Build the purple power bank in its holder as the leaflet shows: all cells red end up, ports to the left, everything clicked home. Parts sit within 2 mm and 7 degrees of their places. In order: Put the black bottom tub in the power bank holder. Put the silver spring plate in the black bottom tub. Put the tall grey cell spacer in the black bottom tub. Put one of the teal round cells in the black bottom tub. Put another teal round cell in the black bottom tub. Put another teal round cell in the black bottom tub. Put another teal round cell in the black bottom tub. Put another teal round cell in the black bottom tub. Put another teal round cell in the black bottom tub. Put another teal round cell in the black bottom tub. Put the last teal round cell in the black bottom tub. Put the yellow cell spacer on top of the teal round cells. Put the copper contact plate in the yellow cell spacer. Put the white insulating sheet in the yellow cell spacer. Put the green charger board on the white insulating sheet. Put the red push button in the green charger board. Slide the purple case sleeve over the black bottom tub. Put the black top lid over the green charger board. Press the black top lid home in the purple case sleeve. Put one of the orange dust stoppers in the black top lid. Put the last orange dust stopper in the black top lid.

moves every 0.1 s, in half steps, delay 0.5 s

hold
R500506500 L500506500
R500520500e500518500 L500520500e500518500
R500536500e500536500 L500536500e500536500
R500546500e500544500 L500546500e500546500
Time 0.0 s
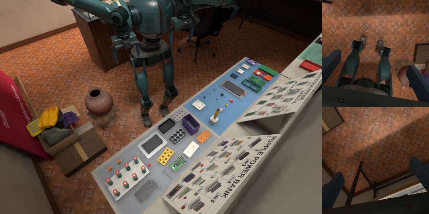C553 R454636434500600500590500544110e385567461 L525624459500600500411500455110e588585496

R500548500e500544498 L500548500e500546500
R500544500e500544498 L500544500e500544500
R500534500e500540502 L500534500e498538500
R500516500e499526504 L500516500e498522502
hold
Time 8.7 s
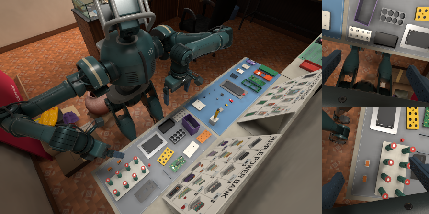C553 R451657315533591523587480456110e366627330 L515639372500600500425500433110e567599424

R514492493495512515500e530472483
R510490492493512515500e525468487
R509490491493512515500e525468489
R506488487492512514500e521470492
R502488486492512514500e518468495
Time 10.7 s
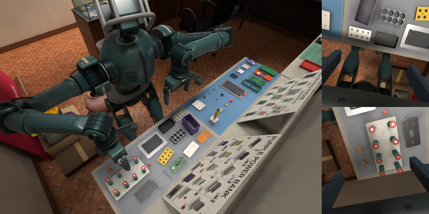C553 R459649307500600501567501425110e385605321 L515639372500600500425500433110e566599424

R521512527500500500490 L538500532
R538524548 L558500552
R552534565500500500479 L571500562
R560544575e552476486 L577500567e536506595
R563546579501500498484e563474487 L579500568e527502602
R562548581e574478487 L576498569e523512600
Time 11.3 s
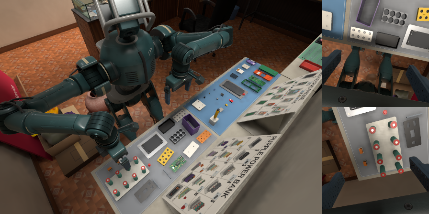C553 R460650309499600501566501425108e386604320 L519639375500600500425500433110e569600429

R563548579500500500487e584482489 L576498569e519524594
R563548579e594486492 L579500568e511528593
R563548579501500498494e598490496 L579500568e503528591
R563548579503500499500e602494502 L577500567
R561550578 L577500567
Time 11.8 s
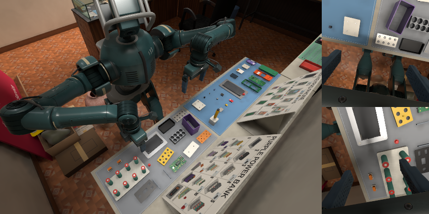C553 R476661329500600500566500425075e402599317 L539639393500600500425500433110e578603454

R562550576 L577500567
R561548574 L572500563
R551542562 L559500550
R539534546 L542500539
R522522525 L523500521
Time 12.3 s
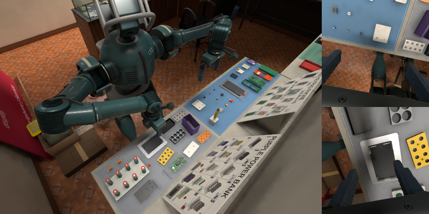C553 R495676353499600500567501425060e430596317 L562639414500600500425500434110e579611479

R509512509 L509500509
R503506499
hold
hold
R501516503497500501500
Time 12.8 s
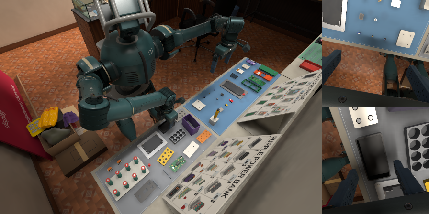C553 R505685365500600500567501425060e451600321 L574639424500600500425500434110e576617491

R501532503e519506506
R502536501
R502530501
R500518500
R500506500
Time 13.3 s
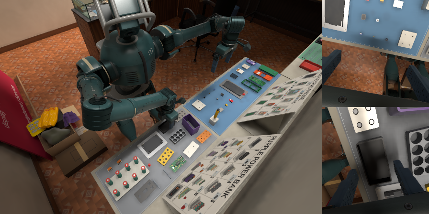C553 R505687366500600500567500425060e452601322 L574639425500600500425500433110e576617491

hold
R498500499500498500477
hold
R500500500
hold
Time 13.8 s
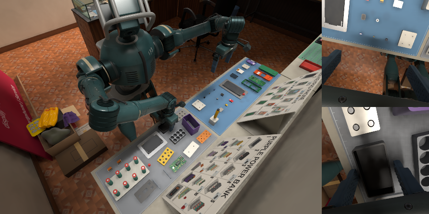C553 R506694366500600499567500425060e455604322 L574639424500600500425500433110e576617492

hold
hold
R500486500
R499472497
R489462484
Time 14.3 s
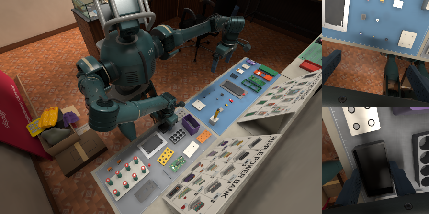C553 R506694366500600499567500426046e455604322 L574639424500600500425500433110e576617492

R477460468
R460466443
R446478425
R443490417e404498475
R446496421
R455502438
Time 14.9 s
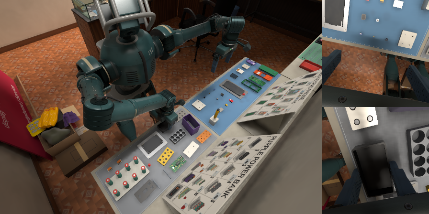C553 R503686362500600499567500426046e448600320 L574639425500600500425500433110e576617492

R469508456
R485512476
R495514491
R500512500
R502508501
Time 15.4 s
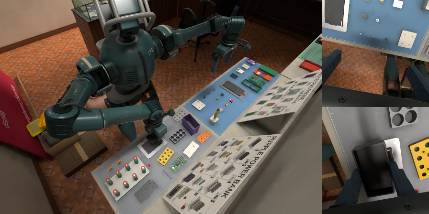C553 R488684341500600500567500426046e425601314 L574639424500600500425500433110e576617492

hold
R500502500
hold
hold
R500506500501502498500
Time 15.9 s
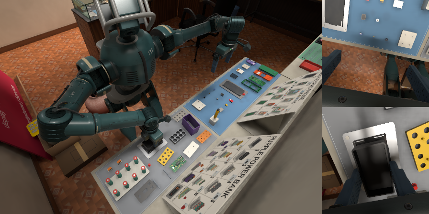C553 R487686339499600499567500426046e422603313 L574639424500600500425500433110e576617492

R500512500
R500520500
R500522500
R500514500
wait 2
R500500500500500500500
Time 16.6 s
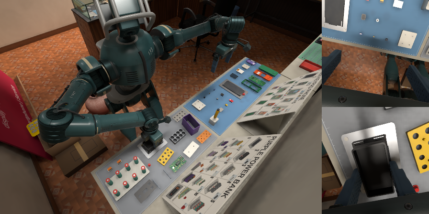C553 R487688339500600500567500425046e423604313 L574639424500600500425500433110e576617492

hold
hold
hold
R500500500500500500514
R500500500500500500510
hold
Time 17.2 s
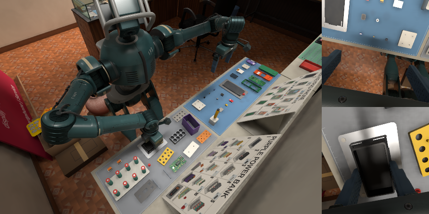C553 R487691339499600499567500426046e423605313 L574639424500600500425500433110e576617492

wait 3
R500486500
R503474503501500498500
R512468516
R523468528500500500503
R539464544
R553460559500500500495
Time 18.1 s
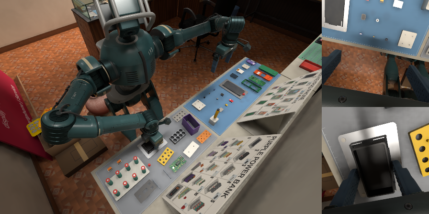C553 R487690339499600499567500426056e423605313 L574639424500600500425500433110e576617492

R558458566e575468527
R561460569
R562464572
R564472573
R566482573
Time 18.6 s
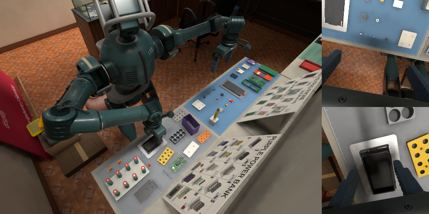C553 R494681347500600499567499425059e432599316 L574639424500600500425500433110e576617492

R565494575500500500503e584494553
R564512573
R558534566500500500496
R544558548
R530572531
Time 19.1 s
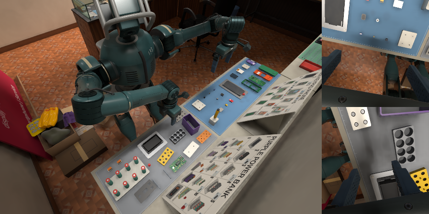C553 R511672366500600499567499425054e454594326 L574639424500600500425500433110e576616492

R517568516
R506552507
R502530501
R500514500
hold
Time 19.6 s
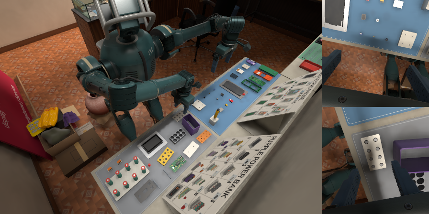C553 R526680383499600499567500425053e473600338 L574639425500600500425500433110e576616492

hold
hold
R498510499
R497518501
R497516501
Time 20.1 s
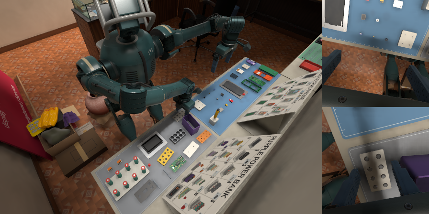C553 R527690385500600499567499425053e475604339 L574639424500600500425500433110e576617492

R500510500
hold
R500502500
R500500500500500500482
hold
hold
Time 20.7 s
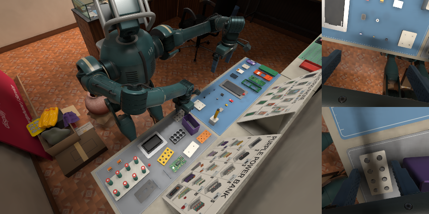C553 R527693385500600499567499426053e476606339 L574639424500600500425500433110e576617492

hold
hold
R500500500500500500493
R500500500500500500504
hold
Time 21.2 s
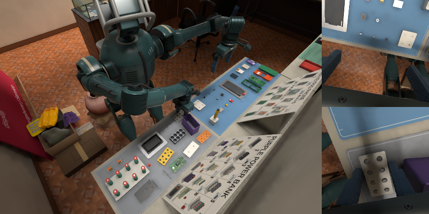C553 R527694385500600499567499426041e476606339 L574639424500600500425500433110e576617492

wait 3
R500488500
R500472500
R500456500
R496448498
R487438485e472462490
R475434469e457458479
R456444447e437466461
R440460429e420476449
